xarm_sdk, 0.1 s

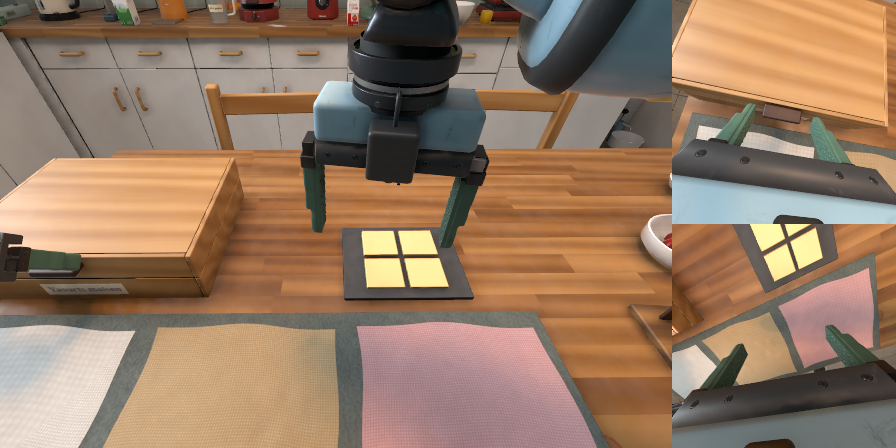R 466 10 212, 0 0 -100, 0 -100 0, 110. L 429 426 117, 61 11 -79, 18 -98 0, 77. Base. Head 10 42. Camera 242 14 411, 73 13 -67, 17 -98 0
right.set_servo_cartesian([465.8, 10.0, 211.8, 180.0, 0.0, 0.0])
right.set_gripper_position(850)
left.set_servo_cartesian([428.6, 426.2, 117.3, -179.7, -38.0, 10.0])
left.set_gripper_position(593)
base.move(0.0, 0.0, 0.0)
head.move(9.9, 42.1)

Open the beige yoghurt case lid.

right.set_servo_cartesian([465.8, 10.0, 211.8, 180.0, 0.0, -0.1])
left.set_servo_cartesian([435.7, 427.4, 98.9, -179.8, -37.9, 10.0])
left.set_gripper_position(578)
base.move(-0.1, 0.2, 0.0)
head.move(10.1, 42.1)
